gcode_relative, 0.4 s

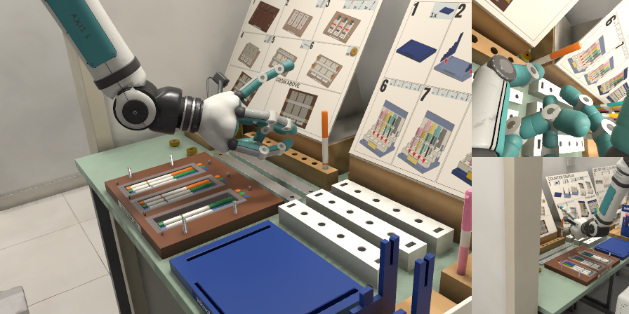R 639 -218 116, 86 -40 -32, -40 -92 7, 27, tips 0 -25 146, 110 -36 130, 12 16 147, -12 16 147, 20 7 93. Base. Camera 205 -822 392, 45 81 -39, 85 -52 -9

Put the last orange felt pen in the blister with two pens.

G91 G1 X47.1 Y-17.0 Z3.9 A-2.9 B-14.1 C-1.2 S27.4
